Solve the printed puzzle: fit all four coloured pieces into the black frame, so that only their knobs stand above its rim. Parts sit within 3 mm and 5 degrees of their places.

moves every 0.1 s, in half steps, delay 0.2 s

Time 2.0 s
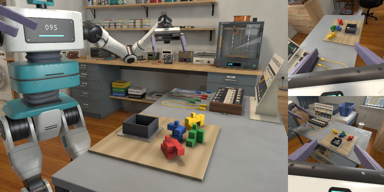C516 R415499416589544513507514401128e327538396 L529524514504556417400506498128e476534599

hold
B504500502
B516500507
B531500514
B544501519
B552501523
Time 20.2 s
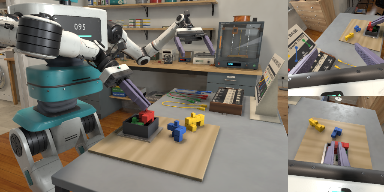C516 R502561427568566469459500409011e442504375 L560524506516556418401506485128e495534582

R500510500
R500510500
R500510500
R500510500
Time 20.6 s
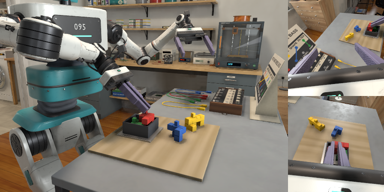C516 R502564427568566469459499409011e442506375 L560524506516556418401506485128e495534582

R500510500
R500510500
R500510500
R498510501
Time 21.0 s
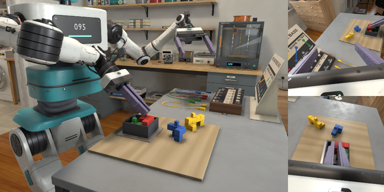C516 R502566427568566468459499409011e442507375 L560524506516556418401506485128e495534582

R498510501
R500510500
hold
R500502500
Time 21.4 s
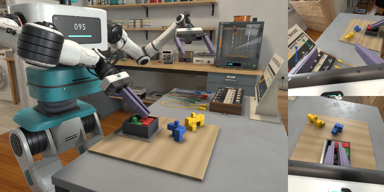C516 R502568427568566469459499409011e442508376 L560524506516556418401506485128e495534582

hold
hold
R500502500500498500510
R500502500500498500508
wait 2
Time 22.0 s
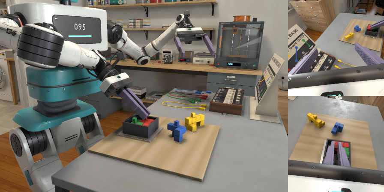C516 R502569427569565469459500409011e442509375 L560524506516556418401506485128e495534582

hold
hold
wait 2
R500480500500500500540
R503460500500498500540
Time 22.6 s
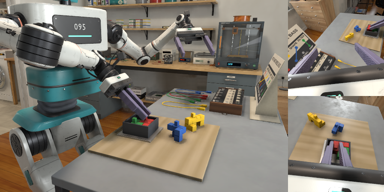C516 R502569427569566469460500409019e442509375 L560524506516556418401506485128e495534582

R517452505500488500540
R536454510499474498540
R548472513499466498523
R554488513500464500500e474478474
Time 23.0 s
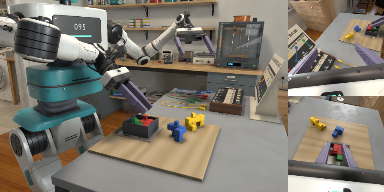C516 R503562427570566472463500407046e441505374 L560524506516556418401506485128e495534582

R558494515502464499500e477482480
R556496516500464497500e479488481
R556498516500462497500e483486488
R556498516502462499500e487486490
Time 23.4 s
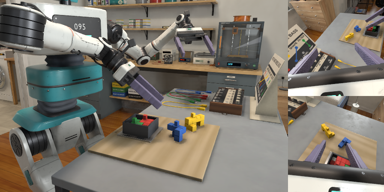C516 R515558430575565491488499401069e435499369 L560524506516556418401506485128e495534582

R556498516502462499500
R556498516502464499500
R555506515500464500500
R554506516500464500500
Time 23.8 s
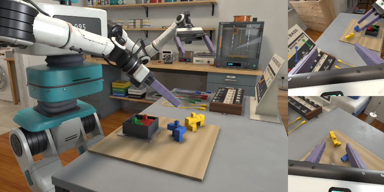C516 R528557434576564512517499401069e433496367 L560523506516556418401506485128e495534582

R546510512502468499500e525460528
R537514511502472499500e528468532
R533514507502476499500e523488525
R524516504500480497500
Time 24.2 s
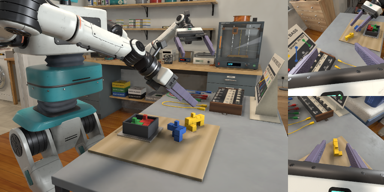C516 R539559437570564532542500409069e437490371 L560524506516556418401506485128e495534582

R511516501499486498500
R503510500500494500500e500518497
Re501498502
hold
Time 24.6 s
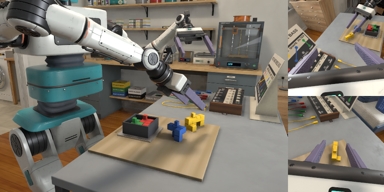C516 R544562438565563542555500416069e440492374 L560524506516556418401506485128e495534582

hold
R498518501500500500460
R498536501500498500460
R500540500500498500460
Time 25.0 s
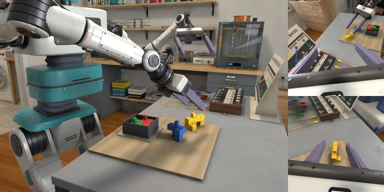C516 R544562438565563543555500417069e440492374 L560524506516556418401506485128e495534582

R500530497
R500516500
R498506501500502500476
hold
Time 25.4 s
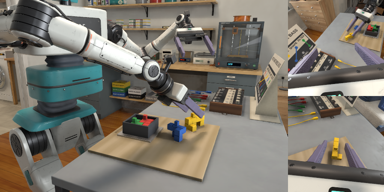C516 R544570438564563544556500417050e441497374 L560524506516556418401506485128e495534582

R500498500500500500470
hold
hold
hold
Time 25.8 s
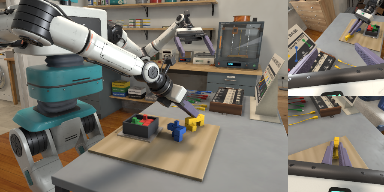C516 R544570439565563543555500417011e442496375 L560524506516556418401506485128e495534582

hold
hold
R500478500
R500456500500502500500
R496450498498510501500e498440507
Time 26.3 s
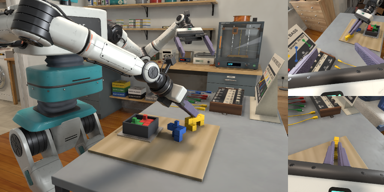C516 R544570439565563543555500417011e442497375 L560524506516556418401506485128e495534582

R492456499498518501500e495442507
R490458500500522500500e490468497
R479458499501526502500e481494482
R462454494501532502500e477508475
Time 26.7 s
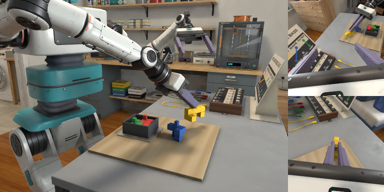C516 R543561438567564538549499413011e441487375 L560524506516556418401506485128e495534582

R448462493502538499500e479512476
R438474493500540497500
R434490494500540500500
R431498494501538502500e507498509
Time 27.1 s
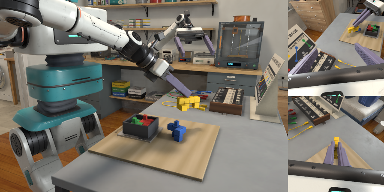C516 R535551437574563521527500404011e436487371 L560523506516556418401506485128e495534582

R428502493500538500500e515488516
R427502492498540501500e524490524
R428504493500540503500e532494534
R428506493500538503500
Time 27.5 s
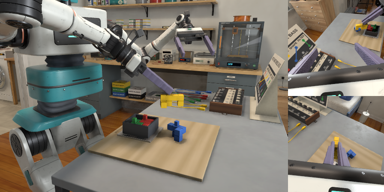C516 R520549436578562499498500400011e437487371 L560524506516556418401505485128e495534582

R431512494498538501500
R435524493498536501500
R455534495498526501500
R478542497
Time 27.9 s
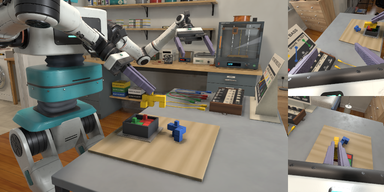C516 R505550434575562477470501405011e443487378 L560524506516556418401506485128e495534582

R494532499
R500516500500500503500
R498504501
hold
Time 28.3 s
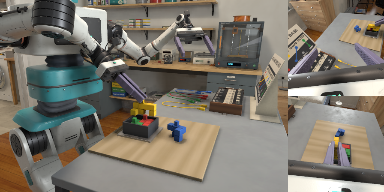C516 R499557433571562468459500409011e448493383 L560524506516556418401506485128e495534582

hold
R500504500
R500508500
R500510500
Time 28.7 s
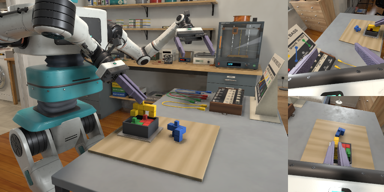C516 R499557434571563468459500409011e448493383 L560524506516556418401506485128e495534582

R500510500
R501510502
R501510502
R500512500
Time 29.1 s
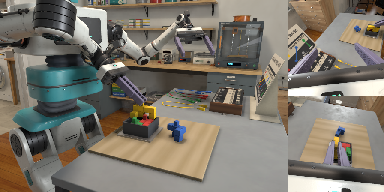C516 R499559433571563468459500409011e448494384 L560524506516556418401506485128e495534582

R499512498
R500510500
R500510500
R500510500e502500503
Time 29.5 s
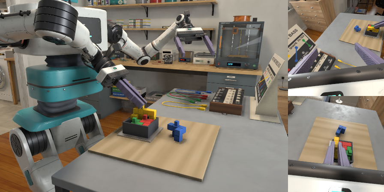C516 R499562433571563468459500409011e449496384 L560524506516556418401506485128e495534582

R500510500e502498503
R500510500
R500510500
R500510500
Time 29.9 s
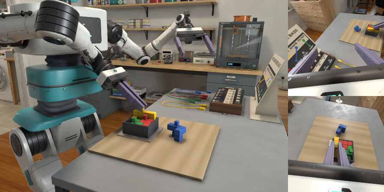C516 R499564434571563468459500409011e449496384 L560523506516556418401506485128e495534582

R500510500
R500510500
R500510500
R500510500
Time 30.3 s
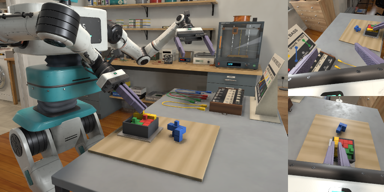C516 R499566433571563468459500409011e449497385 L560524506516556418401506485128e495534582

R500510500
R500508500
hold
hold
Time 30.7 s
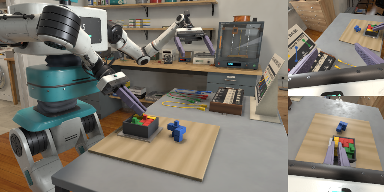C516 R499569433571563468459500409011e450499385 L560524506516556418401506485128e495534582

hold
R498502501501500502510
R498502501500500500508
hold
R500502500
hold
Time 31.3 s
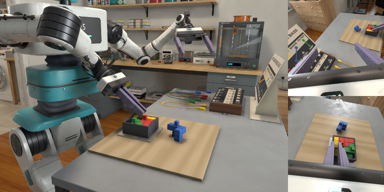C516 R499569434571563468459500409011e450499385 L560524506516556418401506485128e495534582

hold
hold
hold
R500478500500500500540
R505458496500502500540
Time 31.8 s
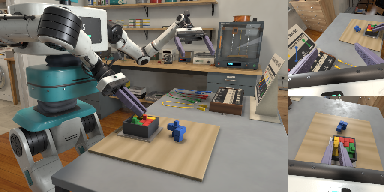C516 R499569434571563468459500409019e450499385 L560524506516556418401506485128e495534582

R528450483501508502540
R555454466501514502540
R575468453501520502540e496478498
R585484450501520502534e502488506
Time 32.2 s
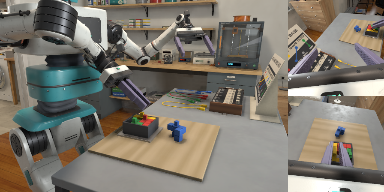C516 R503560431569563465455500411025e449495384 L560524506516556418401506485128e495534582

R587498449501520502500e506504508
R581510451501520502500e511514514
R557522465501516502500e513516520
R532530482500510500500
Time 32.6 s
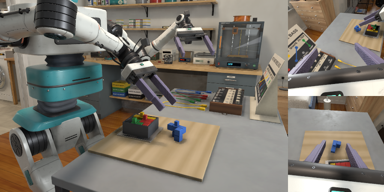C516 R522558420561565455441500419070e449493384 L560523506516556418401506485128e495534582

R512520493
R502506499502500499500
hold
hold
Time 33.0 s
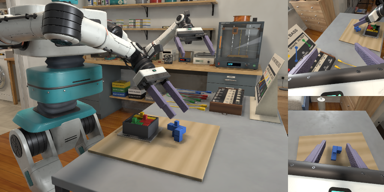C516 R528562416558566452436500423070e451497388 L560523506516556418401506485128e496534582

R501520502500500500460
R502536503499500498460
R501538502499500498460
R500530500
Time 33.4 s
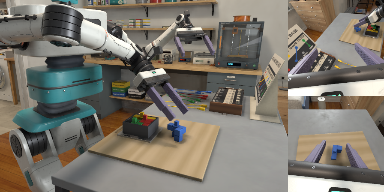C516 R528565416558566452436500423070e451498387 L560524506516556418401506485128e496534582

R500516500500500500477
R500506500
hold
R500500500501500502474
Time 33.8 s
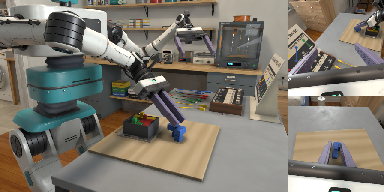C516 R528570416558565451436500423027e452501389 L560524506516556418401506485128e496534582

hold
R500498500500500500500
hold
hold
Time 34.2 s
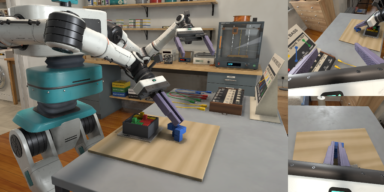C516 R528570416558566452436500423011e452502389 L560524506516556418401506485128e496534582

hold
R500480500
R500460500500496500500
R500454500500482500500
R500458503500470500500
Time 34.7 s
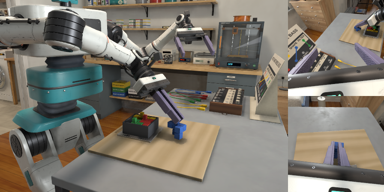C516 R528567416558566452436500423011e452501388 L560524506516556418401506485128e496534582

R495462504500466500500
R492466506500464500500
R489470509500462500500e453470451
R486472508500462500500e449472451
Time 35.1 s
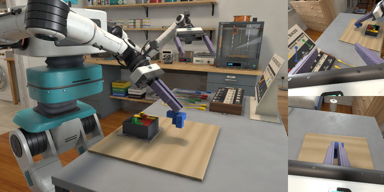C516 R527558417567566466455500411011e446494380 L560524506516556418401506485128e496534582

R481476508500464500500e447476456
R476482509500464500500
R475484510500462500500
R472488510501462502500
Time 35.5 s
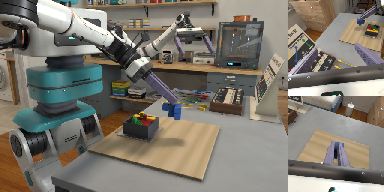C516 R524553419575565486482500402011e435488370 L560524506516556418401506485128e496534582

R470492511501464502500
R469494512500464500500e446484474
R467498511500464500500e447478478
R467500511501462502500
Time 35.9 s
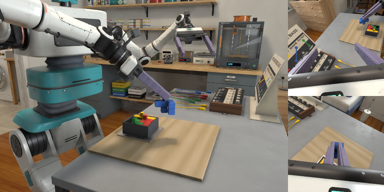C516 R517550421575566508511500401011e422486361 L560524506516556418401506485128e496534582

R466500512501462502500
R466500512498464501500
R469502512498466501500
R472502510500468500500e485462510
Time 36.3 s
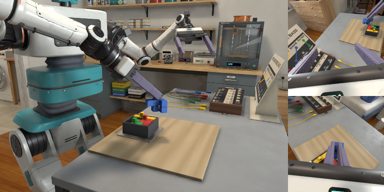C516 R510550424570566529538500408011e411481357 L560524506516556418401506485128e496534582

R475500507500470500500e480486498
R477498506500472500500e479532483
R473500508500472500500e473562473
R467502511500468500500
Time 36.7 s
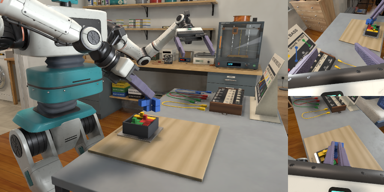C516 R504550425561566544558500419011e406475358 L560524506516556418401506485128e496534582

R466500512500462500500
R464500513500460500500
R466502512500462500500
R469512509500464500500
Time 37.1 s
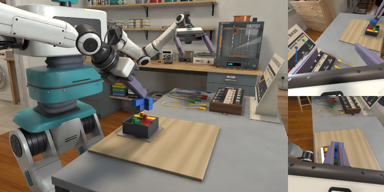C516 R497550428548566558577500436011e401489352 L560524506516556418401506485128e496534582

R472526507500468500500
R482534507500480500500
R494534502500492500500
R500522500
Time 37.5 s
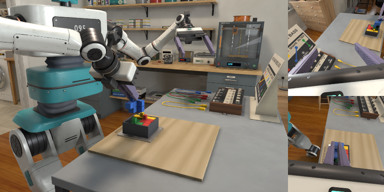C516 R490554429532566568590500457011e401498351 L560524506516556418401506485128e496534582

hold
hold
hold
R500502500
R500506500
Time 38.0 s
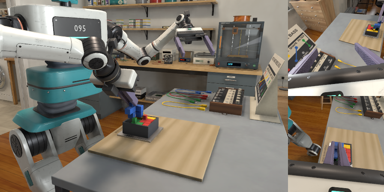C516 R490557430531566569591500459011e402501352 L560524506516556418401506485128e496534582

R500510500500500497500
R502510499
R500510500
R500510500
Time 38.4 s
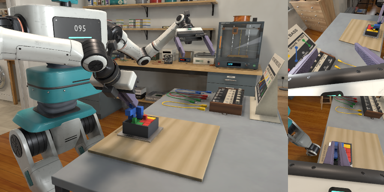C516 R490559430532565569591499459011e402502352 L560524506516556418401506485128e496534582

R500510500
R500510500
R500510500
R500512500
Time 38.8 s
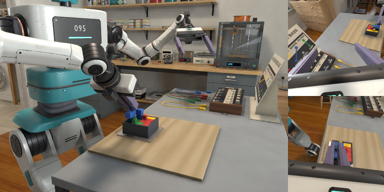C516 R490561430532565569591499459011e402503352 L560524506516556418401506485128e496534582

R500512500
R500510500
R500510500
R500510500
